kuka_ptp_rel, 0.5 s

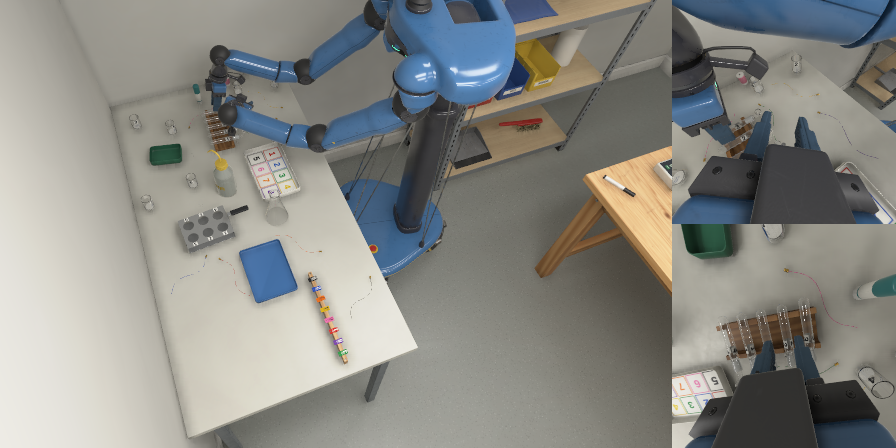R joints 7 40 72 9 -99 -12, 698 -254 107, 23 12 -97, 15 -99 -9, 30. L joints -22 45 59 55 -94 -95, 582 -181 178, -24 -79 -57, -85 46 -27, 36. Torso joints 632. Base. Camera 537 1279 1616, -12 -51 -85, -98 17 3

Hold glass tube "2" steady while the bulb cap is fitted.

R: PTP_REL {A1 0.09, A2 0.48, A3 2.03, A4 0.09, A5 -2.49, A6 0.30}
L: PTP_REL {A1 0.00, A2 -0.03, A3 0.08, A4 0.00, A5 -0.02, A6 0.03}
